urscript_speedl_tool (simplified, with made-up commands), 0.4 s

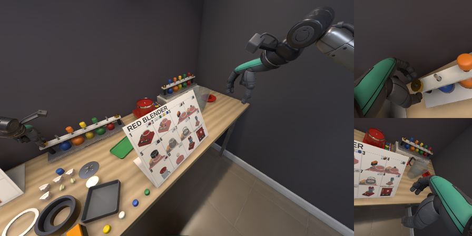R 218 204 387, -1 100 -1, -26 1 97, 63, tips 15 7 125, 24 85 125, 6 85 125, -10 40 66, -22 39 59. L -665 457 374, 0 100 1, 78 0 -63, 37, tips 15 -21 124, 24 -73 125, 6 -73 126, -10 -40 63, -22 -39 57. Base. Head 0 36. Camera 571, 0 63 78, 100 0 0

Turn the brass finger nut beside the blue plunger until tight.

right: speedl(in_tool([0.000, 0.000, 0.000, 0.00, 0.00, 0.00]), a=5)
right: rq_move(88)
right: set_thumb([0.000, 0.000, 0.000])
right: set_index([0.000, 0.000, 0.000])
right: set_middle([0.000, 0.000, 0.000])
right: set_ring([0.000, 0.000, 0.000])
right: set_little([0.000, 0.000, 0.000])
left: speedl(in_tool([0.001, 0.000, -0.001, 0.00, 0.01, -1.00]), a=5)
left: rq_move(157)
left: set_thumb([0.000, 0.000, 0.000])
left: set_index([0.000, 0.000, 0.000])
left: set_middle([0.000, 0.000, 0.000])
left: set_ring([0.000, 0.000, 0.006])
left: set_little([0.001, 0.000, 0.004])
set_base([0.000, 0.000, 0.000])
set_head([0.00, 0.00])
